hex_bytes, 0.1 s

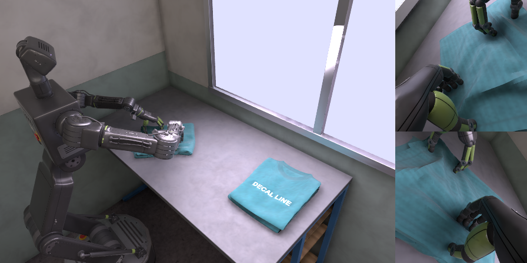R -202 1036 1266, 0 100 0, -13 0 99, 42, tips 16 17 125, 21 74 126, 4 74 126, -13 68 122, -27 71 109. L -337 1035 1409, 0 100 0, -99 0 -16, 70, tips 15 -4 124, 21 -89 125, 4 -90 125, -13 -90 122, -28 -90 109. Base. Camera 1061, -5 60 80, 100 7 0

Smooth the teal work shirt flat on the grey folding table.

7B58057F78097EC78497F8008008008008008008008008008007F480080080080083A80780581780977E438800800800800800800800800800800800800800800800800800800
